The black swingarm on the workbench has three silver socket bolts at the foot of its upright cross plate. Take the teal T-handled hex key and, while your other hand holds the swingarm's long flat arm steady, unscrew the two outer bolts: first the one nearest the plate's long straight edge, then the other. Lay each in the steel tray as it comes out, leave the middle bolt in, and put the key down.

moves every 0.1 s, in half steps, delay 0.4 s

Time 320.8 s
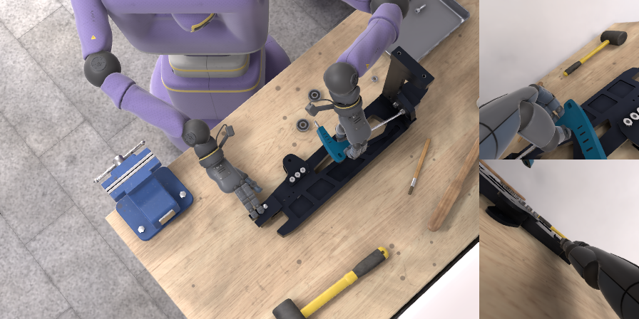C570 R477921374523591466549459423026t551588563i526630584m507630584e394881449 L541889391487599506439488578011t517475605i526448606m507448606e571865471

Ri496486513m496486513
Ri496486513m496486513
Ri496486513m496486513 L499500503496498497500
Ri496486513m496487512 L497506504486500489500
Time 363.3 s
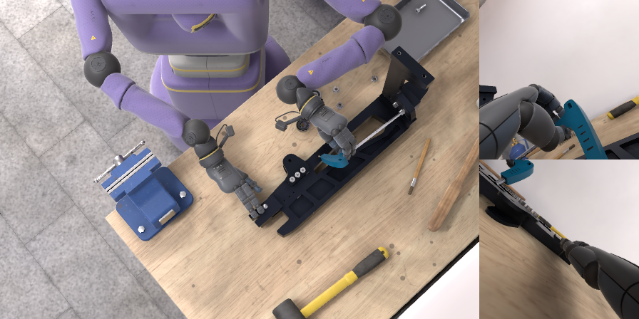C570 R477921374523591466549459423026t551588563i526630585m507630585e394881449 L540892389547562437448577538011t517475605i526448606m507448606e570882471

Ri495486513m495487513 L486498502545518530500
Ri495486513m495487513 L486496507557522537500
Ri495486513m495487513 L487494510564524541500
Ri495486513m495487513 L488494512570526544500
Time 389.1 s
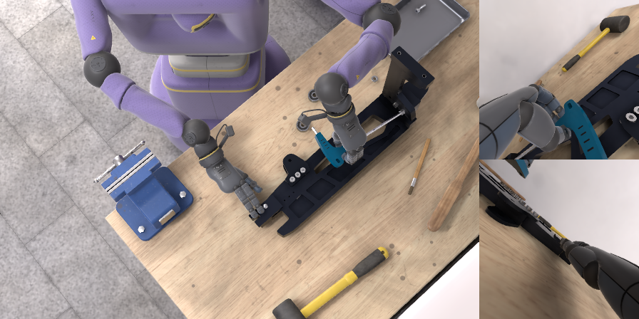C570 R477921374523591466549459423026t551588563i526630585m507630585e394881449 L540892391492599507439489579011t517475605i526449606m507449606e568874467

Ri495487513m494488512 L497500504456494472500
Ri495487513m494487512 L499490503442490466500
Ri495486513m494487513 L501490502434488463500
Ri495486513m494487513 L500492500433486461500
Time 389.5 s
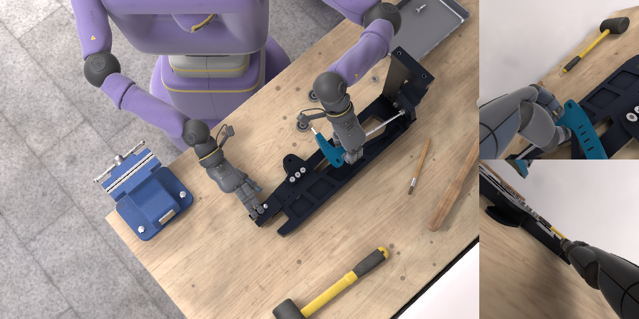C570 R477921374523591466549459423026t551588563i526630585m507630585e394881449 L540893391497600501439497579011t517475605i526449606m507449606e570875469

Ri495486513m494487513 L499492498438484463500
Ri495486513m494487513 L499492498443486465500
Ri495486513m494487513 L496494500456490472500
Ri495486513m494487513 L495496503471492481500
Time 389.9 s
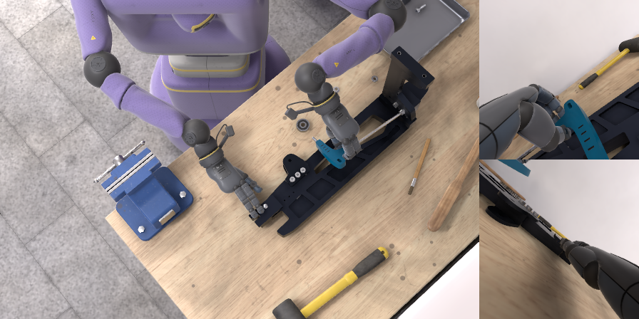C570 R477921374523591466549459423026t551588563i526630584m507630584e394881449 L540892391522589460439545565011t517475605i526449606m507449606e573879474

Ri495486513m494487513 L496500500493496490500
Ri495486513m494487513 L496506495510498498500
Ri495486513m494487513 L493504494510500502500
Ri495486513m494487513 L491500495505500502500
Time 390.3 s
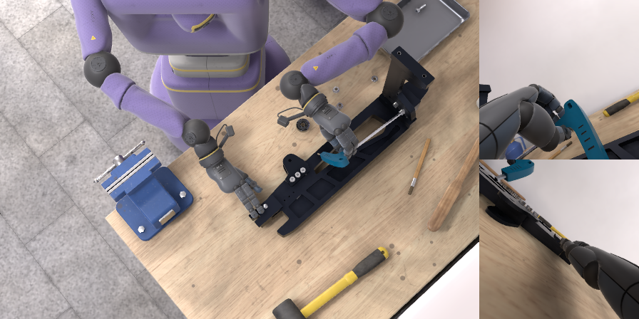C570 R477921374523591466549459423026t551588563i526630584m507630584e394881449 L541891390544562435447576537011t517475605i526449606m507449606e571884472

Ri495486513m494487513 L492494497501502502500
Ri495486513m494487513 L492492497502502504500
Ri495486513m494487513 L488494499518508514500e502484499
Ri495486513m494487513 L485496501536514525500e504474500
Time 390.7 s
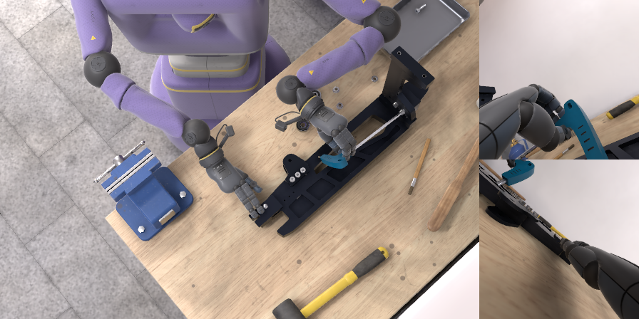C570 R477921374523591466549459423026t551588563i526630584m507630584e394881449 L540892389546563437448576538011t517475605i526449606m507449606e569885471

Ri495486513m494487513 L486496507551518533500e509470505
Ri495486513m494487513 L486498509563522539500e508470503
Ri495486513m494487513 L489494510567526543500
Ri495486513m494487513 L488492512568526545500
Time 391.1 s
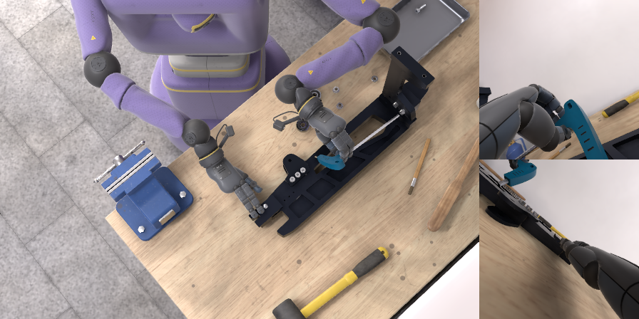C570 R477921374523591466549459423026t551588563i526630585m507630585e394881449 L537892388536575444443565551011t517475605i526449606m507449606e570882471

Ri495486513m494486513 L493490512559524541500
Ri495486513m494486513 L496488511541518531500
Ri495486513m494487513 L508482507521508525500
Ri495486513m494487512 L520470504501498521500
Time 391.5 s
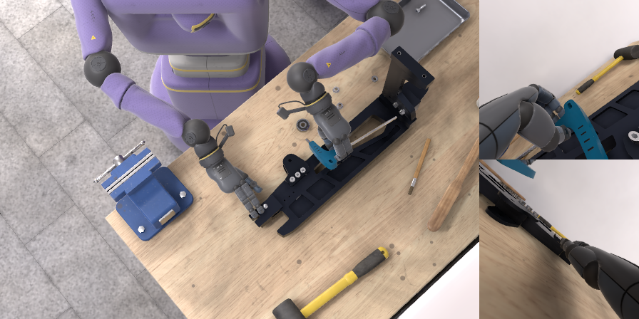C570 R477921374523591466549459423026t551588563i526630585m507630585e394881449 L535892392503599484443515580011t517475605i526449606m507449606e571876470

Ri495486513m494487512 L528464502492492520500
Ri495486513m494487512 L525466501489490519500
Ri495487513m494487512 L518476500491494513500
Ri494487513m494487512 L510486502
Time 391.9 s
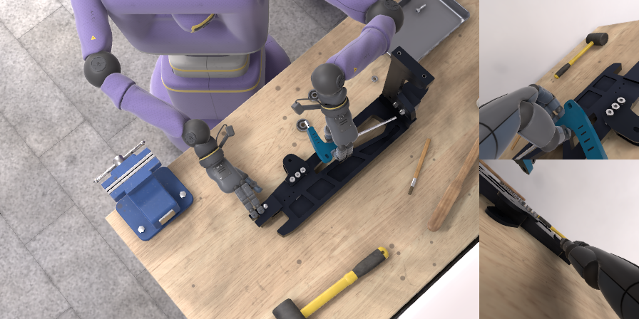C570 R477921374523591466549459423026t551588563i526629585m507629585e394881449 L535889393484599503449489585011t517475605i526449606m507449606e571874471

Ri494487513m494487512 L504494505
Ri494487513m494487512 L502496504
Ri494486513m494487513 L500496504
Ri494486513m494487513 L500492504
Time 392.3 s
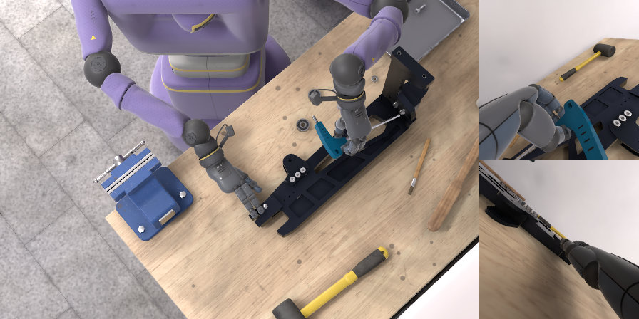C570 R477921374523591466549459423026t551588563i526629585m507629585e394881449 L540883393473596495446489584011t517475605i526449606m507449606e574873474

Ri494486513m494487513 L499488507
Ri494486513m494487513 L499488507
Ri494486513m494487513 L499492503502498499500
Ri494486513m494487513 L496498497503498496500
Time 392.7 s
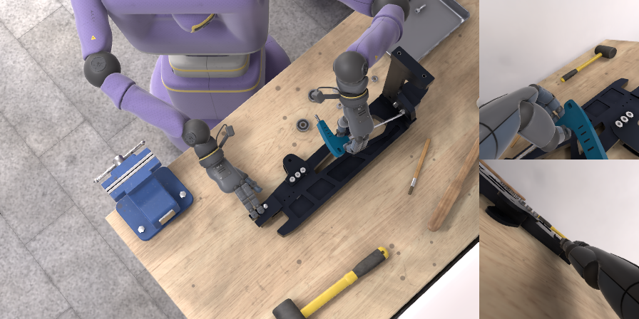C570 R477921374523591466549459423026t551588563i526630584m507630584e394881449 L540883394473596495446489584011t517475605i526449606m507449606e574873475

Ri494486513m494487513 L496510491506496493500
Ri494486513m494487513 L497522488510492489500
Ri494486513m494487513 L499530485513490485500
Ri494486513m494487513 L502534486514492482500
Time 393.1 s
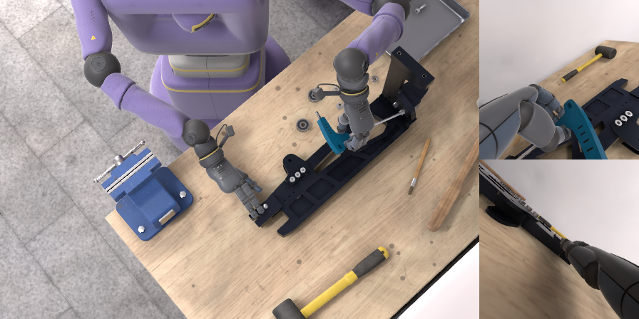C570 R477921374523591466549459423026t551588563i526630584m507630584e394881449 L541881395473596496446488583011t517475605i526449606m507449606e574872474

Ri494486513m494487513 L500532491512494483500
Ri494486513m494487513 L496530500507500483500
Ri494486513m494487513 L496522506505502487500
Ri494486513m494487513 L498510505
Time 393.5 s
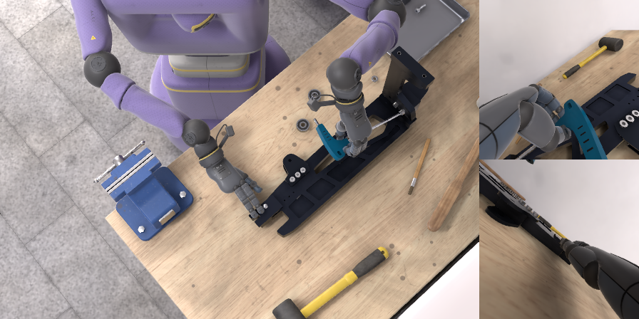C570 R477921374523591466549459423026t551588563i526630584m507630584e394881449 L540887391483599503440488579011t517475605i526449606m507449606e570873469

Ri494486513m494487513 L502502504
Ri494486513m494487513
Ri494486513m494487513
Ri494486513m494487513 L498500501
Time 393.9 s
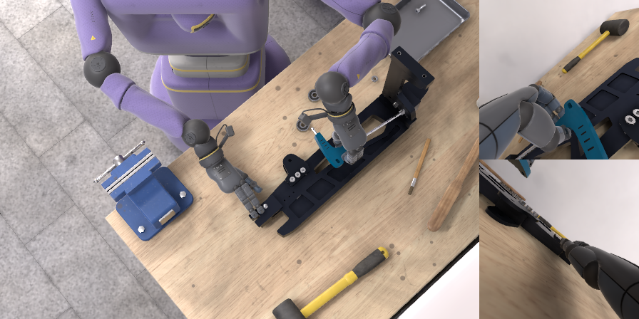C570 R477921374523591466549459423026t551588563i526630584m507630584e394881449 L539892391492599506439490579011t517475605i526449606m507449606e568874467

Ri494486513m494487513 L491500495
Ri494486513m494487513 L491486495496502506500e499492498
Ri494486513m494487513 L495464504487506519500
Ri494486513m494487513 L505452515482508526500
Ri494486513m494487513 L509456520483508526500
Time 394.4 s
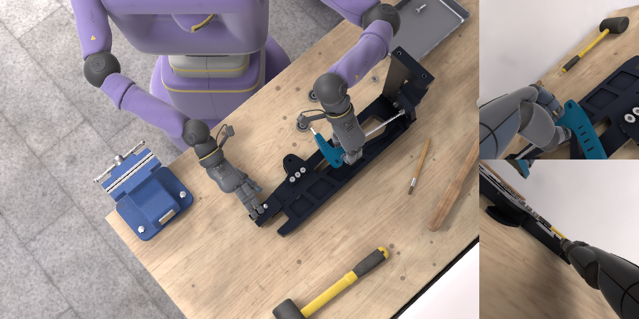C570 R477921374523591466549459423026t551588563i526630585m507630585e394881449 L539892391492599507439490579011t517475605i526449606m507449606e567874466

Ri494486513m494487513 L510470515491504518500
Ri494486513m494487513 L504486509495502509500
Ri494486513m494487513 L502494504
Ri494486513m494487513 L502496504
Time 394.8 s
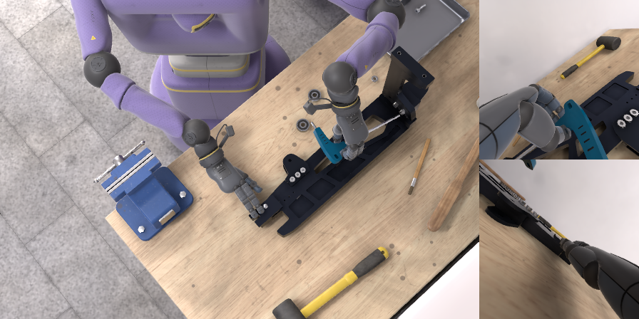C570 R477921374523591466549459423026t551588563i526630585m507630585e394881449 L539884393475597496445489583011t517475605i526449606m507449606e572873472

Ri494486513m494487513 L503494505
Ri494486513m494487513 L501490506
Ri494486513m494487513 L499486507
Ri494486513m494487513 L498486505
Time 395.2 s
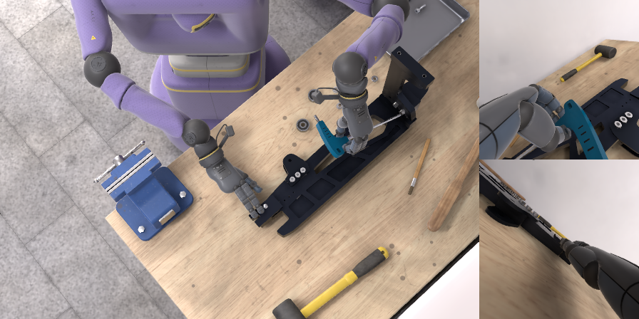C570 R477921374523591466549459423026t551588563i526630584m507630584e394881449 L540883394472596495446488583011t517475605i526449606m507449606e574873475

Ri494486514m494487513 L499492503501500497500
Ri494486514m494487513 L497500499503498496500
Ri494486514m494487513 L497510493506496493500
Ri494487513m494487512 L496522486512492488500
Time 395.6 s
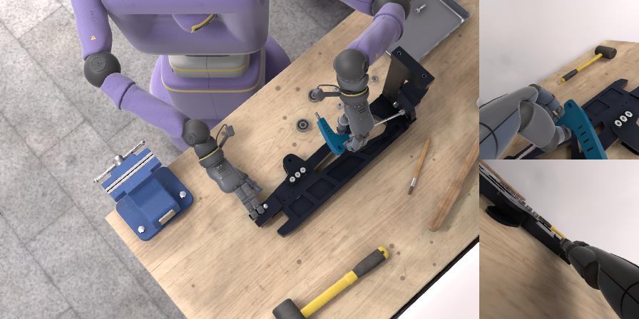C570 R477921374523591466549459423026t551588563i526630584m507630584e394881449 L540881395472596495446488583011t517475605i526449606m507449606e574872475

Ri494487512m494488512 L497530484515490484500
Ri494487512m494488512 L499532485512492483500
Ri494487512m494488512 L498532490510496484500
Ri494487513m494487512 L495532498507500483500
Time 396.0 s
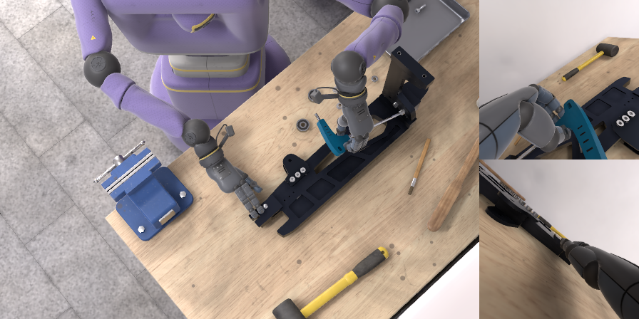C570 R477921374523591466549459423026t551588563i526630585m507630585e394881449 L540884393479598500442487580011t517475605i526449606m507449606e572872472

Ri494487513m494487512 L493524503505502487500
Ri494487513m494487512
Ri494487513m494487512
Ri494487513m494487512 L499498503
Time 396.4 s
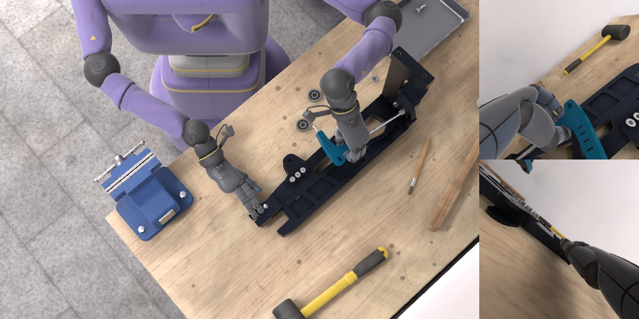C570 R477921374523591466549459423026t551588563i526630585m507630585e394881449 L540891391489599506439489578011t517475605i526449606m507449606e569874467

Ri494487513m494487512
Ri494487513m494487512 L499500503496500495500
Ri494487512m494487512 L497506504484500485500
Ri494487512m494487512 L495506504466498476500
Ri494487512m494487512 L497496504450494469500
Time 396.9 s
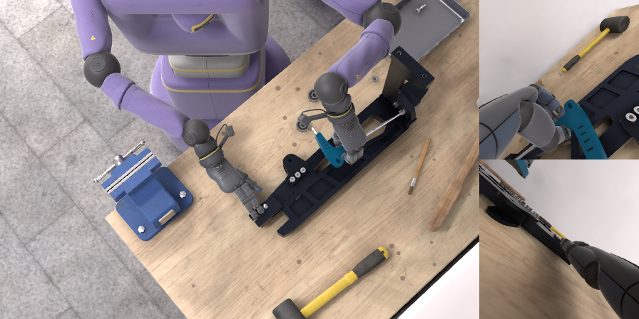C570 R477921374523591466549459423026t551588563i526630585m507630585e394881449 L540892391492599506439490579011t517475605i526449606m507449606e568874467

Ri494487513m494487512 L501490502437488466500
Ri494487513m494487512 L501490502434486463500e511516519
Ri494487513m494487512 L500492500435486462500
Ri494487513m494487512 L500492500438484463500
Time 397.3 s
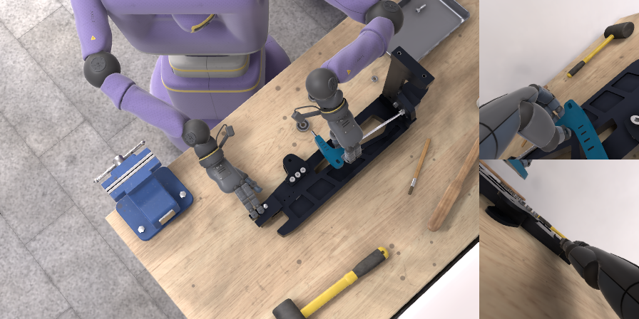C570 R477921374523591466549459423026t551588563i526630585m507630585e394881449 L540893391511597478438524575011t517475605i526449606m507449606e571876471

Ri494487513m494487512 L497494499447486468500
Ri494487513m494487512 L496494500462490476500
Ri494487513m494487512 L496498502482494484500
Ri494487513m494487512 L496504500501498493500
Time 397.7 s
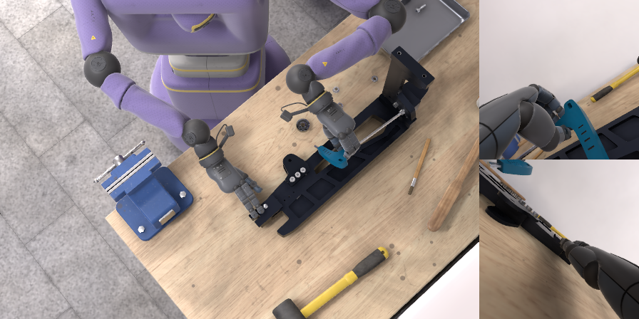C570 R477921374523591466549459423026t551588563i526630584m507630584e394881449 L541892390535575444442565550011t517475605i526449606m507449606e572881473

Ri494487513m494487513 L494504496511500499500
Ri494487513m494487513 L492500493
Ri494487513m494487513 L491496495504500503500
Ri494486513m494487513 L492494497499500503500
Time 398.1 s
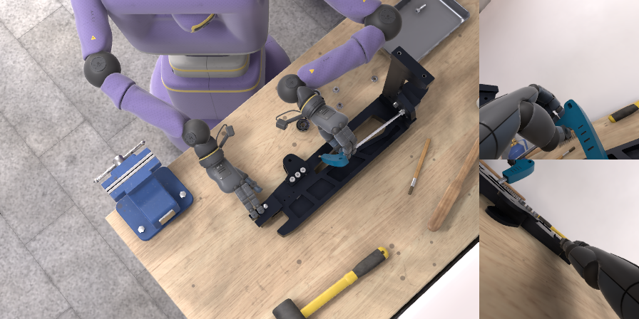C570 R477921374523591466549459423026t551588563i526630584m507630584e394881449 L541892390547560435449578536011t517475605i526449606m507449606e570884472

Ri494486513m494487513 L490494498506504508500
Ri494486513m494487513 L488496499525510519500
Ri494486513m494487513 L486496502544516528500e508472503
Ri494486513m494487513 L486496507557522535500e509464505
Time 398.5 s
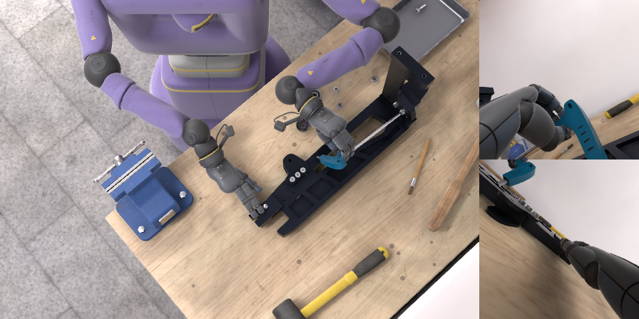C570 R477921374523591466549459423026t551588563i526630584m507630584e394881449 L539892389546563437447576538011t517475605i526449606m507449606e569884470

Ri494486513m494487513 L487494510564524541500
Ri494486513m494487512 L488494512567526543500
Ri494486513m494487512 L488492512567526543500
Ri494486513m494487512 L494490510553522537500
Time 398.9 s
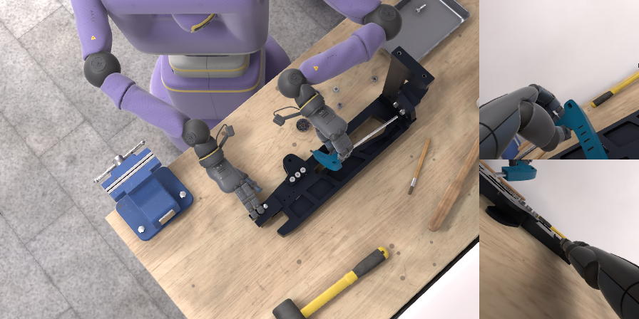C570 R477921374523591466549459423026t551588563i526630585m507630585e394881449 L536892390522589459440545567011t517475605i526449606m507449606e571880471

Ri494487513m494487512 L501486511535514528500
Ri494487513m494487512 L514478507513504523500
Ri494487513m494487512 L523468502495494522500
Ri494487513m494487512 L527464501490490520500
